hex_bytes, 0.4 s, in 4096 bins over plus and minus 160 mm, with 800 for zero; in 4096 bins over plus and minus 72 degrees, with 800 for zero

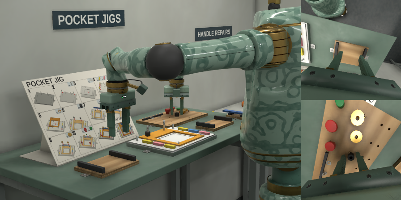R 112 447 2030, 0 100 0, 100 0 -6, 31. L -102 352 1357, 0 100 0, -63 0 -78, 50. Base. Camera 479, 0 19 98, 100 2 0

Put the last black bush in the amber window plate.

8008057FC800800800FF88008008008008008008BE800800800
